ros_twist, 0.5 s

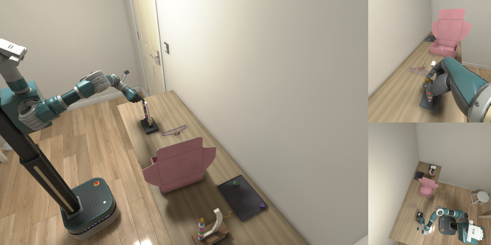R 654 -67 235, 64 -14 -76, -13 -99 7, 5, tips 17 31 124, 16 58 125, 7 45 64, -10 43 57, -22 41 52. Base. Camera 240 -1208 1000, 42 63 -65, 81 -58 -4

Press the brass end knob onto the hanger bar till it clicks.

twist: {linear: {x: 0.000, y: 0.001, z: -0.009}, angular: {x: 0.00, y: 0.00, z: 0.00}}
gripper: {position: 0.000}
thumb: {thumb_x: 0.000, thumb_y: 0.000, thumb_z: 0.000}
index: {index_x: 0.000, index_y: 0.000, index_z: 0.000}
middle: {middle_x: 0.000, middle_y: 0.000, middle_z: 0.000}
ring: {ring_x: 0.000, ring_y: 0.000, ring_z: 0.000}
little: {little_x: 0.000, little_y: 0.000, little_z: 0.000}
cmd_vel: {linear: {x: 0.000, y: 0.000}, angular: {z: 0.000}}
